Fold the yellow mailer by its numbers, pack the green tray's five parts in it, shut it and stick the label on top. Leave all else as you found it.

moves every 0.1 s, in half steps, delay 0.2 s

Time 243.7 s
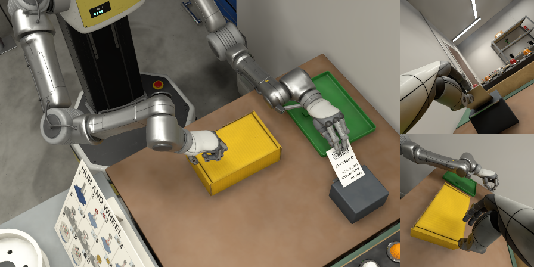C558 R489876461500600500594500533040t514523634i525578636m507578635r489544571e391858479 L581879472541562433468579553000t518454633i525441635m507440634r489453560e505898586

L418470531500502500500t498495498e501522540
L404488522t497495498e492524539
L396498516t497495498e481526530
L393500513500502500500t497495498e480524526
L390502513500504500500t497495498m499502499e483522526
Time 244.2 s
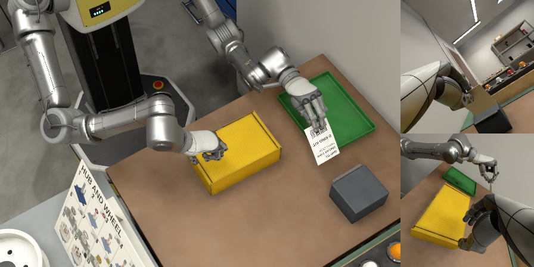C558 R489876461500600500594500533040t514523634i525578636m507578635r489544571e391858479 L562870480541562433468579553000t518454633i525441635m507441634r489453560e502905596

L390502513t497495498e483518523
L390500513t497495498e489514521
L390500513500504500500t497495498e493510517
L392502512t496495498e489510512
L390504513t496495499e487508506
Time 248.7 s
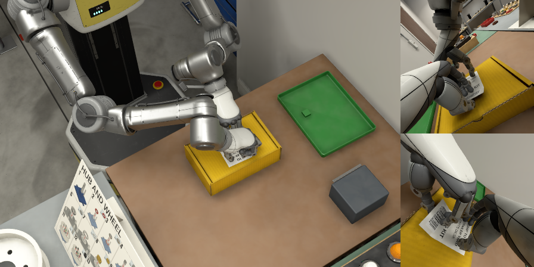C558 R513894474500600500591500542040t514522634i526579635m507578635r489544571e412861490 L504893490509598483452519586015t516465634i526434636m506434636r489457571e502901589

hold
Rm500504502
hold
hold
hold
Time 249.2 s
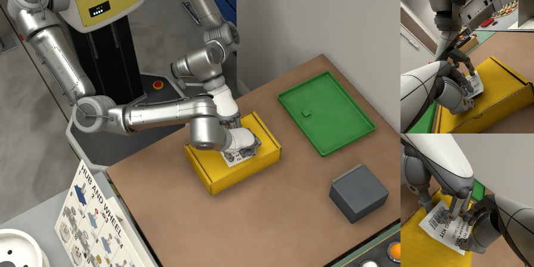C558 R513894474501600499591500542040t514523634i526579635m507578635r489544571e412861490 L503893491509598483452519586014t516465634i526434636m506434636r489457571e502901589

L492498515494500497500
L484496530488500492500
Rt500502501m500505503 L480494537485500492500
R497512503t500500501i500502500m501507503 L487488539485502492500t500501500i500499500m500499500e503518543
R494502508 L509468551483508491500t499505500i500495500m500496500e527510554
R491494517t500499500i500501500m501508502 L538448566482514492500t500501500i500499500m500499500e549502569
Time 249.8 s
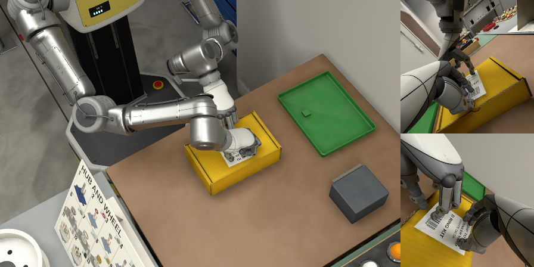C558 R513894474501600499591500542040t514523634i526579635m507578635r489544571e412861490 L500892496513596475453528584014t516465634i526434636m506434636r489457571e501906597

R486494529t500498500 L559442565483516493500t500503500i500497500m500497500e560492570
R480498537t500498499 L572444553488514495500t499505500i500495500m500495500e563480564
R481510530m499498499 L588454531493512495500t499509500i500491500m500491500
R488516516m499495498 L600464515499510499500t498510500i500489500m500489500
R494516508 L607470508500508500500t498511500i500489500m500489500
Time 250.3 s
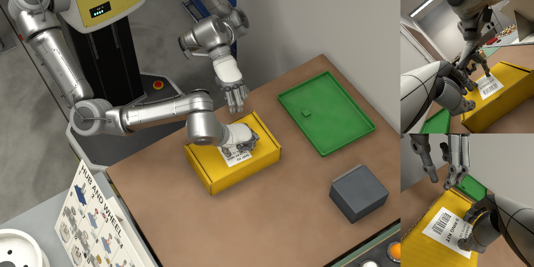C558 R510894479500600500591500542046t514521634i526581635m508586637r489544571e407865490 L513880509516591461465542584026t515470635i526428636m507428636r489457571e515903613

R496510504m501495499 L609472507500508500500t498511500i500489500m500489500
R491500508t500503500i500498500m501498499 L610470506500508500500i500492500m500492500
R487492515t501509499i499496499m501495499r500500498 L600472507499508499500
R482492522t501514498i499493499m500493499r500500497 L562478506
R482498525t499497500i500502500m500498500r500500501 L522490504
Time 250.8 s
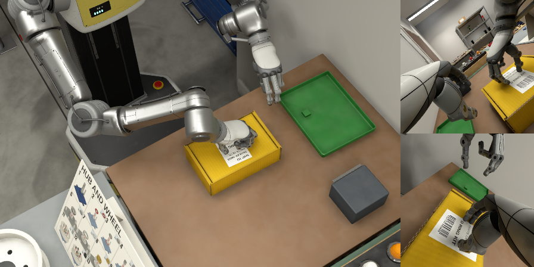C558 R509894481500600500591500542044t514522634i526580635m507584635r489544571e406867490 L541872512513591461472541587057t513485635i526412636m507412636r489457571e530891623

R486508521m500501501r500500502
R492514512
R495510507
hold
R492498510t500499501 L497498500
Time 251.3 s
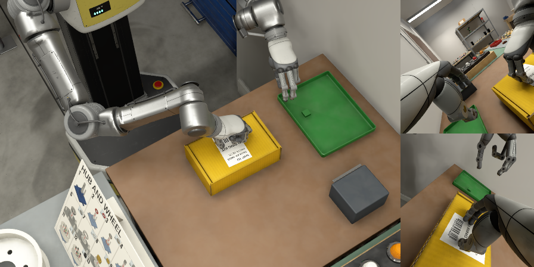C558 R507895485501600500591500542042t514522634i525580635m506579635r489544572e403870490 L546871512513591460473542587058t513486635i526412636m507411636r489457571e531890624

R489490515m500502501
R485490522m500502501
R483498526
R486510521
R491514514
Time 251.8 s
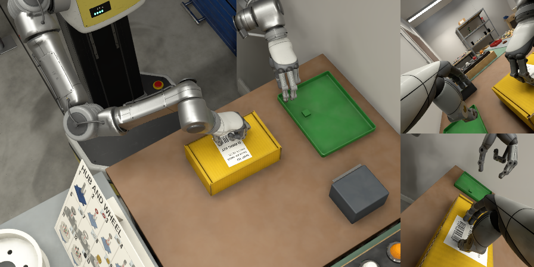C558 R505894489500600500591500542044t514520634i525580635m507581636r489544572e401871490 L546871512513591460473542587058t513486635i526412636m507411636r489457571e531890624

R495510507
R496504504t500502499i500499500m501498500
R496478501t500505499
R493446498t501508499i500498500m500497500r500500499
R479424486500508497500t500503500i500501500m500501500
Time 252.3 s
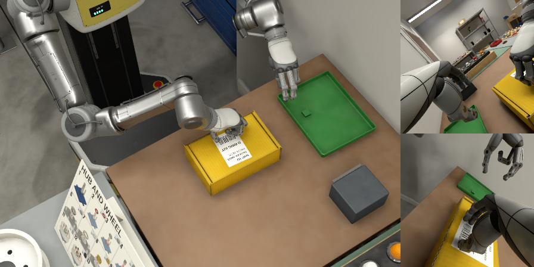C558 R503895491500600500591500542042t514521634i525580635m507580635r489544572e400872490 L546871512513591460473542587058t513486635i526412636m507411636r489457571e531890624

R460428474500516497500t499493500i500506500m500506500
R436444456502526496500t498487500i500509500m500510500r500500501 L496498501500500500500
R419458446503532494500m500508500r500500501
R411464440502534493500
R411466440502536493500
